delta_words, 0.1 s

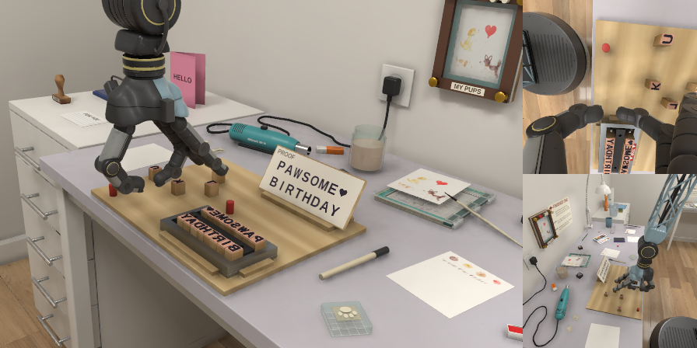R -158 341 757, 1 100 1, 73 -1 69, 18, tips 0 -22 158, 30 121 160, 0 20 160, -30 121 160. Base. Camera 399, 2 38 92, 100 -5 0

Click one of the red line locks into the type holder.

R left 44 down 3 away 38 ccw 1 open 1t500499500i500505496m500500500r500505496
